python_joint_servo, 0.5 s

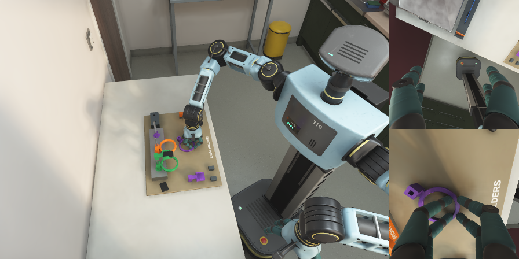R joints 58 81 -87 116 -108 67 65, 367 -352 25, 0 0 -100, -90 44 0, 7, tips 18 -10 131, 19 13 130, -19 11 131, -19 -10 130. L joints 134 56 -114 102 -64 98 -47, 442 265 356, 0 0 -100, 0 -100 0, 112, tips 19 66 131, 19 -66 131, -19 -66 131, -19 66 131. Torso joints 779. Base. Camera 741 283 1066, -32 -53 -78, -86 52 0
right.servo_j([1.015, 1.418, -1.513, 2.025, -1.878, 1.165, 1.127])
right.gripper.move(0.007)
right.move_thumb(0.018, -0.010, 0.131)
right.move_index(0.019, 0.013, 0.130)
right.move_middle(-0.019, 0.011, 0.131)
right.move_ring(-0.019, -0.010, 0.130)
left.servo_j([2.345, 0.980, -1.998, 1.784, -1.121, 1.716, -0.824])
left.gripper.move(0.112)
left.move_thumb(0.019, 0.066, 0.131)
left.move_index(0.019, -0.066, 0.131)
left.move_middle(-0.019, -0.066, 0.131)
left.move_ring(-0.019, 0.066, 0.131)
torso.move(0.779)
base.move(0.000, 0.000, 0.000)

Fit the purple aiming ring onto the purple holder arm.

right.servo_j([1.057, 1.505, -1.440, 1.953, -1.752, 1.222, 1.294])
right.gripper.move(0.058)
right.move_thumb(0.018, -0.038, 0.132)
right.move_index(0.019, 0.038, 0.131)
right.move_middle(-0.019, 0.038, 0.132)
right.move_ring(-0.019, -0.037, 0.131)
left.servo_j([2.345, 0.980, -1.998, 1.784, -1.120, 1.716, -0.824])
base.move(0.000, 0.000, 0.001)
